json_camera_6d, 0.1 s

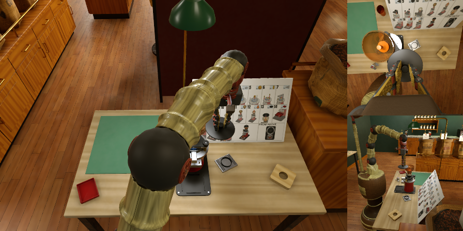R 183 31 896, 2 67 75, 100 -1 -1, 22. Base. Camera 1084, -1 -67 -75
{"arm": {"position": [0.183, 0.031, 0.896], "rotation": [-0.004, -0.745, 0.667, 1.000, -0.015, -0.011], "gripper": 0.022}, "base": [0.000, 0.000, 0.000]}

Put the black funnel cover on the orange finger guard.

{"arm": {"position": [0.145, 0.008, 0.910], "rotation": [-0.004, -0.747, 0.665, 1.000, -0.012, -0.008], "gripper": 0.011}, "base": [0.000, 0.000, 0.000]}
